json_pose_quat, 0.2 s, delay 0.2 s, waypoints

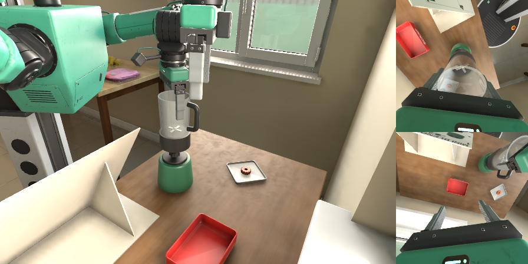R 526 -387 1199, -1 0 -100, 11 99 0, 82. L 450 -180 1058, 0 0 -100, -43 90 0, 87. Base. Camera 538 -798 1329, -3 87 -49, 100 5 3
{"right": {"position": [0.526, -0.387, 1.199], "rotation": [0.002, -0.053, -0.999, 0.002], "gripper": 0.082}, "left": {"position": [0.450, -0.180, 1.058], "rotation": [0.001, -0.219, 0.976, 0.002], "gripper": 0.087}, "base": [0.000, 0.000, 0.000]}

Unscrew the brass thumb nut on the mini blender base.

{"right": {"position": [0.511, -0.356, 1.179], "rotation": [0.003, -0.127, -0.992, 0.001], "gripper": 0.077}, "left": {"position": [0.456, -0.147, 1.070], "rotation": [0.001, -0.212, 0.977, 0.001], "gripper": 0.070}}
